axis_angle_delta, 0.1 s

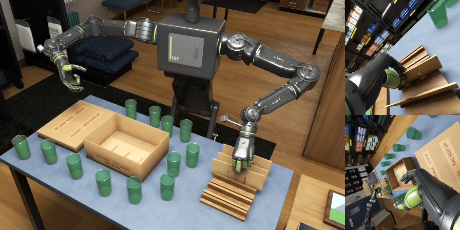R 374 -391 295, 2 100 -1, 57 -1 -82, 64, tips 15 7 124, 24 86 126, 6 86 125, -10 40 66, -22 39 60. L 473 341 98, 10 12 -99, -99 9 -9, 0, tips 15 -38 124, 24 -51 125, 6 -53 125, -10 -43 56, -22 -42 51. Base. Camera 1361 344 981, -77 -24 -60, -32 95 3

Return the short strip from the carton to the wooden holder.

right position: 0.0 0.0 0.0; thumb: 0.0 0.0 0.0; index: 0.0 0.0 0.0; middle: 0.0 0.0 0.0; ring: 0.0 0.0 -0.1; little: 0.0 0.0 0.0
left position: 0.0 0.1 -0.5; rotation: -0.83 0.55 -0.04 0.2; gripper: 0.0; thumb: 0.1 -1.0 -0.3; index: -0.2 0.6 -0.3; middle: 0.0 0.5 -0.3; ring: 0.0 0.0 0.0; little: 0.1 0.0 0.1
base: 0.0 0.0 0.0
